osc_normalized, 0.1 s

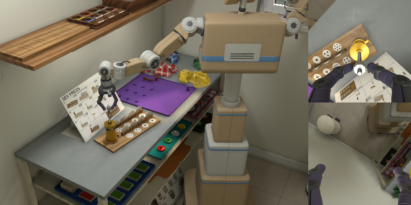R 360 -388 417, 0 0 -100, 0 100 0, 126, tips 0 -74 146, 0 74 147. L -250 724 244, 0 1 -100, -36 93 1, 26, tips 0 23 146, 0 -20 147. Base. Camera -1858 437 1285, 85 2 -53, 2 -100 0

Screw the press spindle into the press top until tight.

[0.000, 0.000, 0.000, 0.000, 0.000, 0.000, -1.00, 0.000, 0.000, 0.000, 0.000, 0.000, 0.000, 0.000, 0.000, 0.000, 0.000, 0.000, 0.000, 0.52, 0.000, 0.000, 0.000, 0.000, 0.007, 0.000, 0.000, 0.000, 0.000]
